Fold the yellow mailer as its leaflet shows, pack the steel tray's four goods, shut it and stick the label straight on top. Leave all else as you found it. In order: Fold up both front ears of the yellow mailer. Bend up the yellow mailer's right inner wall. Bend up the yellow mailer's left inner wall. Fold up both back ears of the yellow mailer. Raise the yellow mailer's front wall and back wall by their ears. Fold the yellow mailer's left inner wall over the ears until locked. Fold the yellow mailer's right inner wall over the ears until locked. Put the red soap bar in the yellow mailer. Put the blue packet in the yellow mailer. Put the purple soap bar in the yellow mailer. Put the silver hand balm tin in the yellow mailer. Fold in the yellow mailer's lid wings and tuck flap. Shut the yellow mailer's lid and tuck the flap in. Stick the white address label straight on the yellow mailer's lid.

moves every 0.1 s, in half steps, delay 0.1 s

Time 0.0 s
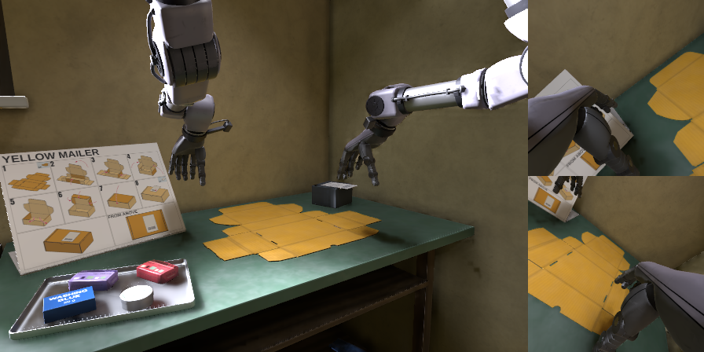C510 R562544475500600500449500586096t515488623i526605624m505606625r484606622l460602603e614483385 L450545494500600500552500414096t515512623i526395624m505394625r484394622l460398603e471476393

hold
B498496496
B492485486
B485472473
B477460461
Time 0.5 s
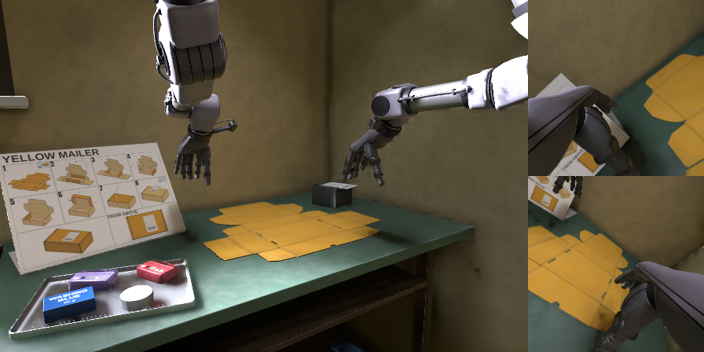C510 R568544475500600500451500587096t515488623i526605624m505606625r484606622l460602603e617483383 L457545496500600500550500413096t515512623i526395624m505394625r484394622l460398603e474477394

B473452453
B472451451
B474454454
B478461462
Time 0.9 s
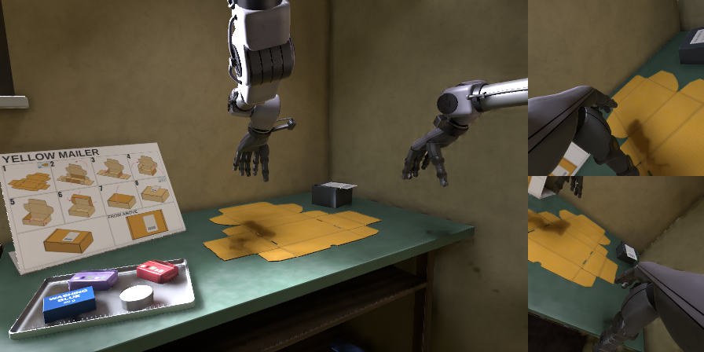C510 R608544468500600500463500593096t515488623i526605624m505606625r484606622l460602603e641483372 L501545505500600500537500407096t515512623i526395624m505394625r484394622l460398603e501476401

B485472473
B492486486
hold
hold
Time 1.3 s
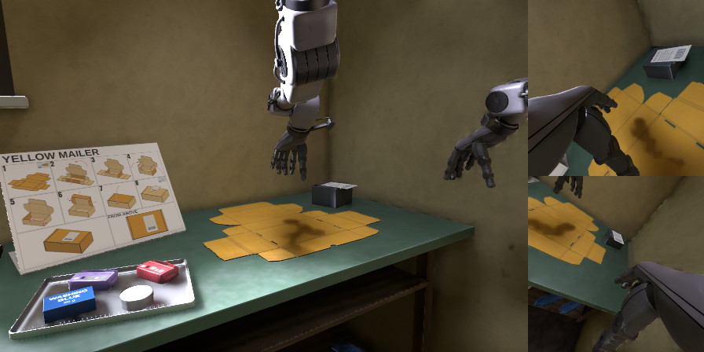C510 R628544462500600500470500595096t515488623i526605624m505606625r484606622l460602603e656483362 L523545507500600500531500405096t515512623i526395624m505394625r484394622l460398603e520476404

hold
hold
hold
hold
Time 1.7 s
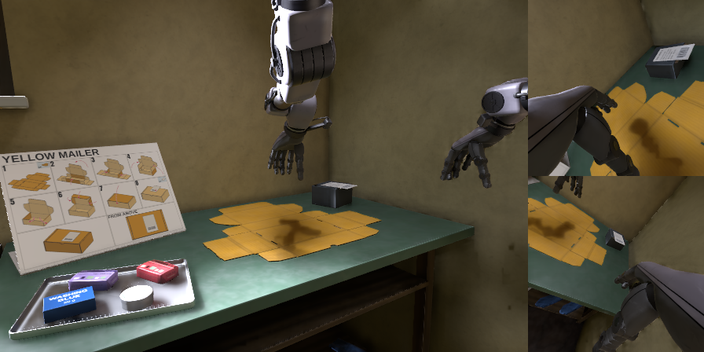C510 R626544463500600500469500595096t515488623i526605624m505606625r484606622l460602603e656483363 L521545507500600500531500405096t515512623i526395624m505394625r484394622l460398603e519476404

hold
Lm500510500r500504501
Lm500534493r502523499l503512505
Lm500555471r505557480l509542503
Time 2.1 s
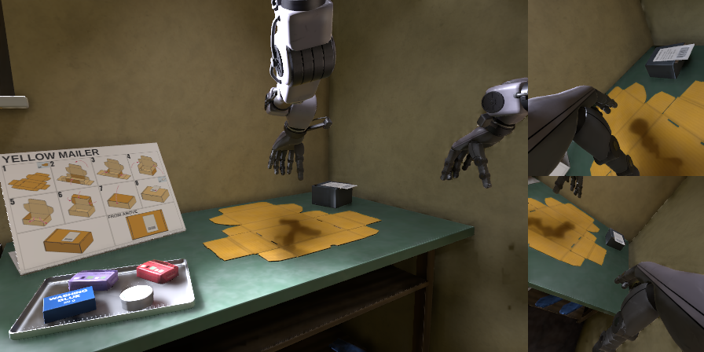C510 R626544463500600500469500595096t515488623i526605624m505606625r484606622l460602603e656483363 L521545507500600500531500405096t515512623i526395624m505400625r484396622l460398603e519476404

Li500501500m500549457r504559455l513562479
Lm500526462r502538450l509548455
Ll503520456
Li500499500m500502493
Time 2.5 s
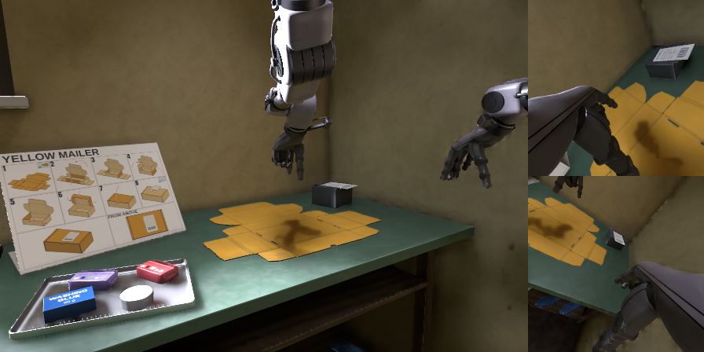C510 R626544463500600500469500595096t515488623i526605624m505606625r484606622l460602603e656483363 L521545507500600500531500405071t515512623i526396625m505456581r489460575l473463574e519476404

Lm500501495r500500495l500500493
Lm500500496r500499496l500500497
Rm500490500r500497501
Rm500466493r502477499l503488505 Ll500500499
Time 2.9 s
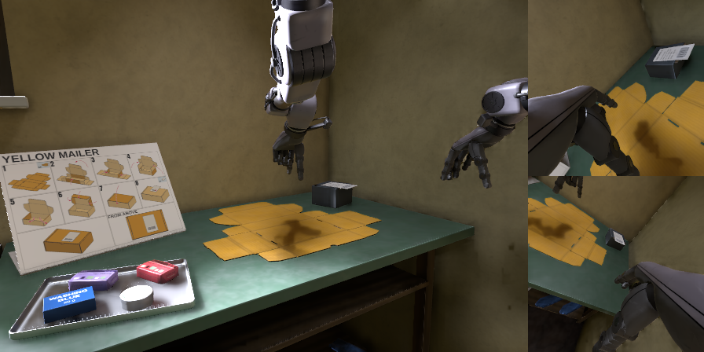C510 R626544463500600500469500595096t515488623i526605624m505606625r484606622l460602603e656483363 L521545507500600500531500405072t515512623i526395624m505457575r489460567l473462560e519476404

Rm500445471r505443480l509458503
Ri500499500m500451457r504441455l513438479
Rm500474462r502462450l509452455
Rl503480456
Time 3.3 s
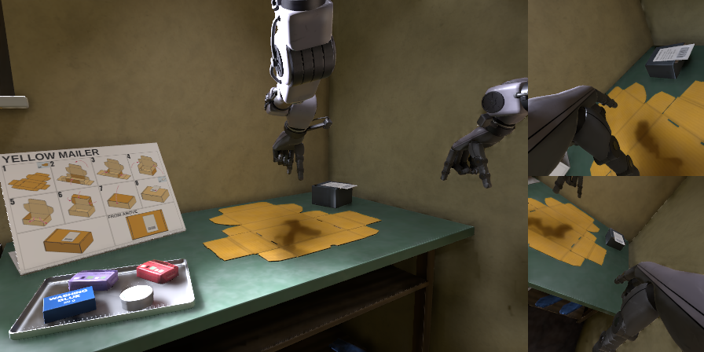C510 R626544463500600500469500595073t515488623i526604625m505547590r489544590l472546596e656483363 L521545507500600500531500405072t515512623i526395625m505456575r489460566l473463559e519476404

Rm500498493
Rm500499495r500500494l500500493
R501498504502502499500t500502501i499494501m500500496r500501496l500500497 L488504496501498502500t500498501i500502501
R510492516508504497500t500505501i499490501 L452518485501494508500t500494501i499506501
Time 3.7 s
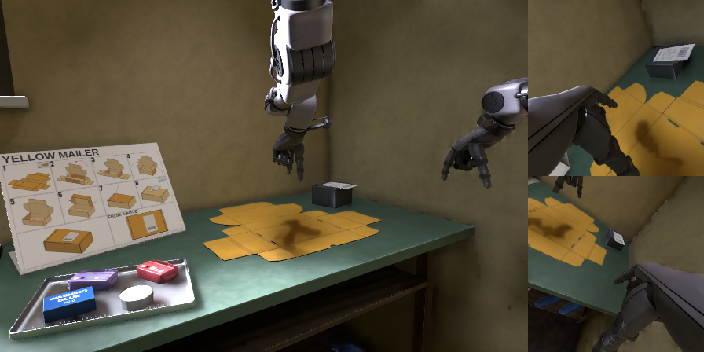C510 R626544463500600500470500595071t515488623i526604625m505543576r489539568l473537561e656483363 L521545507500600500531500405072t515512623i526395625m505456575r489460566l473463559e519476404

R516486528513506493500t500509501i499488501l500500499 L419532474500490513500t500491501i499509501
R520480538518510491500t500511501i499489498 L404534468501488515500t500489501i499510500
R520474546522512490500t500511501i499490493 L401532465503488516500t500489500i499510499
R520470546524510489500t500507499i499490488 L401526467504490518500i499510495
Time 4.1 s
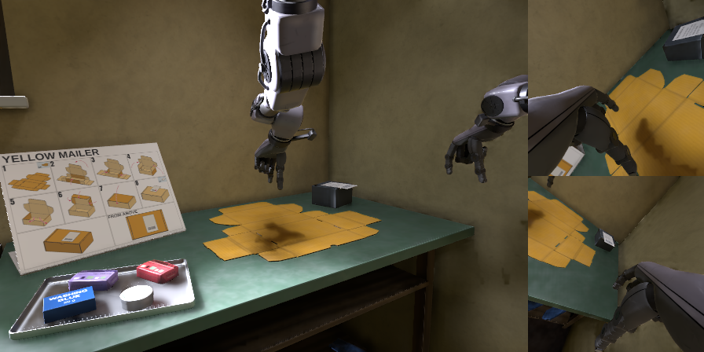C510 R630540470505599510475491596052t515499626i524588624m505544575r489540566l473538559e656484364 L504551501491600501538504408056t515502624i525406626m505456575r489460566l473463559e514480400

R519464548526508489500t500504496i500491486 L401524467504490518500i499510490
R516462545526506491500t500506492i500496493 L402518469505490520500t500499496i500509487
R512460545526506491500t500509488i500496496 L400516463505490521500t500495492i499509489
R507458542526504491500t500510487i500497499 L402510463507492521500t500492489i500504494
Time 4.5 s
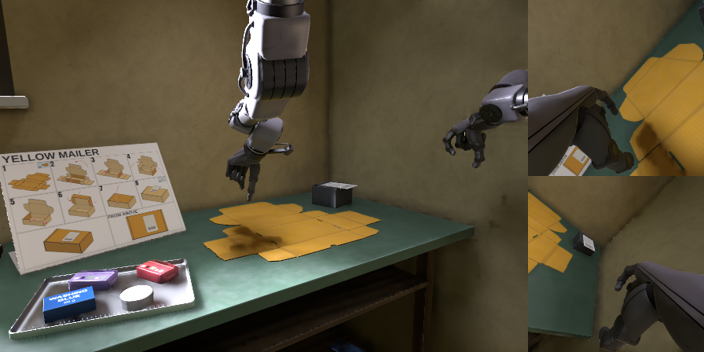C510 R634533480513595528479475595038t515508620i524578611m505544575r489540566l473537559e656484366 L482556494477597503543513411042t515495623i524421613m505456575r489460566l473463559e506484393

R500456542529500492500t500508494i500499499 L399508461511492524500t500490487i500503498
R494456538527498493500t500508500i499491497m500500498r500500498l500500499 L404502462513494525500t500493494
R491458535527496493500t500500498i500499500m500500499r500499500l500500501 L409498460516498526500t500492500i499509497m500500498r500500499l500500499
R482458534526494491500t500500498r500500501l500500501 L411492459519504529500t500500498i500501500m500500499r500500501l500500501
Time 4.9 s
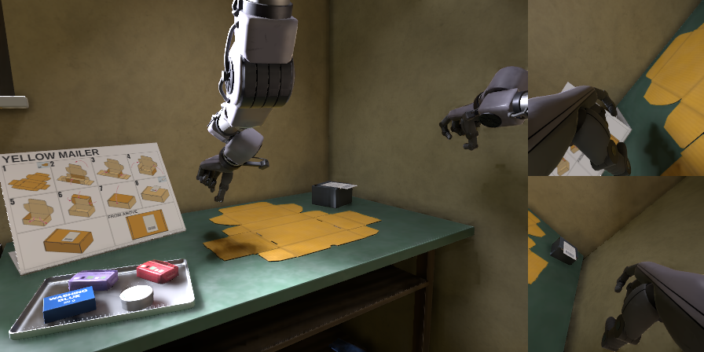C510 R634523490518587546477458588024t515518612i523572608m505544574r489540565l473537559e655485369 L460557486461591510544528415028t515484611i523425610m505456575r489460566l473463559e500487386

R477460531525490491500t501505497i500495499m500500499r500500499l500500499 L425488461523508528500t500500498r500500501l500500501
R472462529525486491500t500499498i500501500m500500501r500501500l500500499 L443484465524512525500t501495497i500504499m500500499r500500499l500500499
R466470525521482493500t500500499i500501500 L457482469521514524500t500499498i500498500m500500501r500500499l500500499
R464484517513478493500i500505501r500500501l500500501 L459480468519508523500t500500499
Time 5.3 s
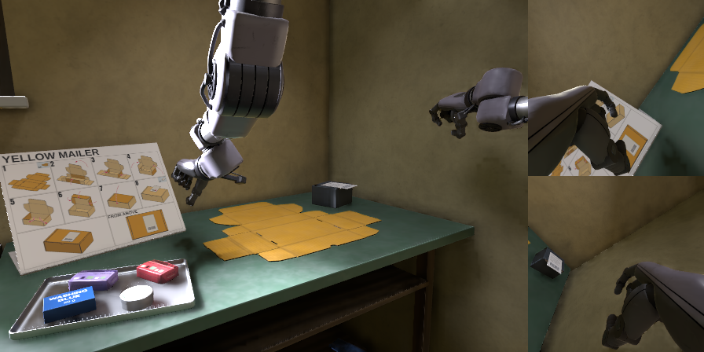C510 R629514497519576563467445577023t516519608i523571609m505544574r489540565l473537559e654486372 L444553479445579527531549418022t516480609i523430609m505456573r489460566l473463559e495490374

R462494513509474495500 L454476467516502522500r500500501l500500501
R465498510509474495500 L456472471514500521500
R465498508508474493500 L461466474513502519500
R464496506506472494500 L467462478515504518500
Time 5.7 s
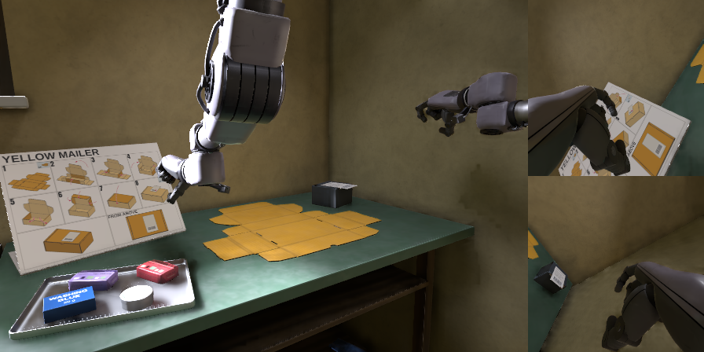C510 R621512500511570570451442565026t516519608i523575609m505544574r489540566l473537560e654486375 L435547473435566537520562424026t516482608i523425609m505456574r489460566l473463560e495492367

R463496505509472495500 L474458480515508518500
R468496505509474495500 L485454486514510516500
R466496501509474497500 L489452487514512516500
R468496499509472495500 L497450492512516515500
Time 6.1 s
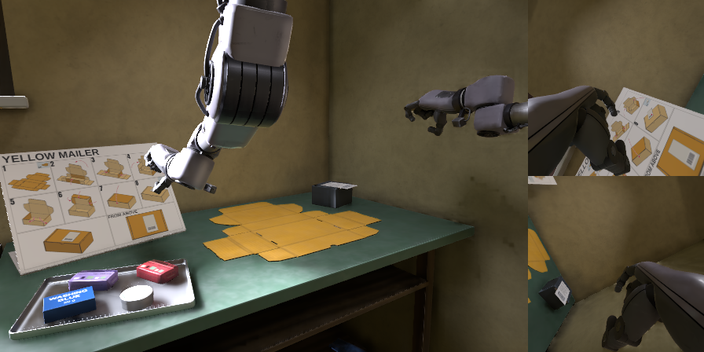C510 R613511501499565576437441550026t516519608i523575609m505544574r489540566l473537560e653487378 L429538470431554548507571430026t516482608i523425609m505456574r489460566l473463560e496493363

R469496496509472495500 L506452494509518514500
R469494496511474494500 L513450495508520512500
R468496494511474496500 L521452499508520510500
R465500491509472495500 L528456501505522509500
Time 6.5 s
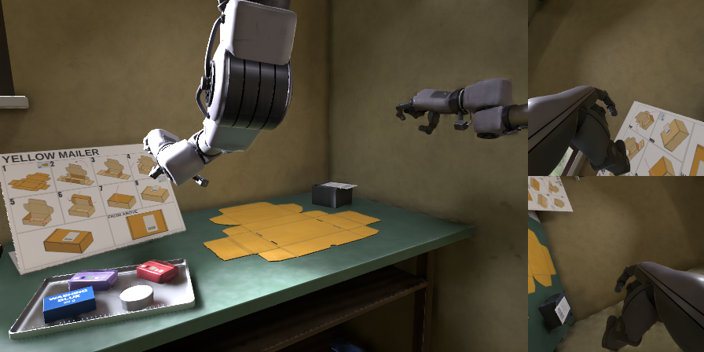C510 R605510501486560579426441532026t516519608i523575609m505544574r489540566l473537560e654487380 L431527469434544561491576435026t516482608i523425609m505456574r489460566l473463560e497494358

R464504487504474494500 L532462501503522508500
R464510483501474491500 L539466503501524508500
R465514480501472491500 L546468503498524507500
R469518477499472490500 L552476503495524504500
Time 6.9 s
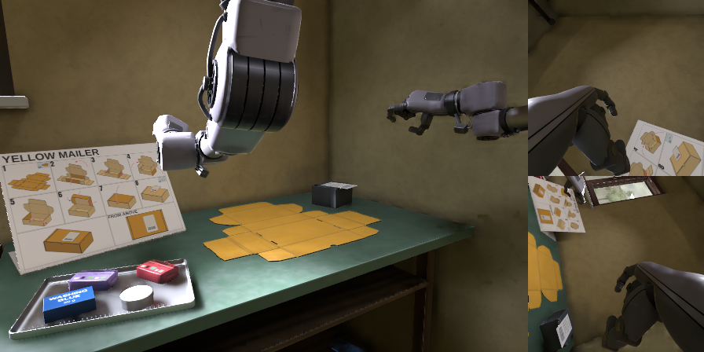C510 R597511498474558577418444515026t516519608i523575609m505544574r489540566l473537560e653488383 L439519470443540572476575439026t516482608i523425609m505456574r489460566l473463560e498494354

R470520475497472491500 L554482502492524503500
R474524475497474491500 L555488500491524503500
R476526475496474489500 L559492500488522502500
R479528471493474487500 L561502498484520502500
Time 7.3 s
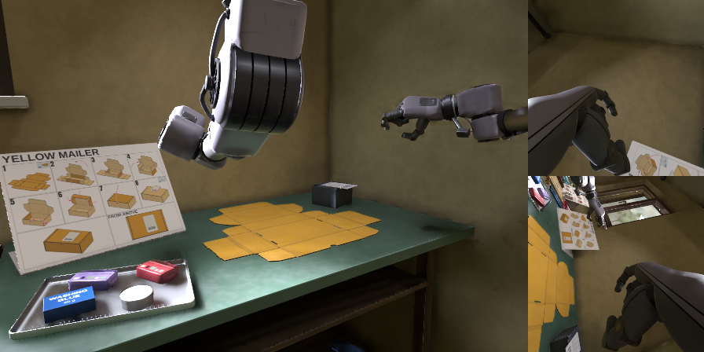C510 R591516492464561570413450499026t516519608i523575609m505544574r489540566l473537560e653488386 L451515470454544577464570439026t516482608i523425609m505456574r489460566l473463560e500495350

R483530470492474488500 L562508495484520502500
R487530469492474488500 L559514494482518502500
R489532470489476487500 L559520492479514501500
R493534469488478485500 L557526488479512501500
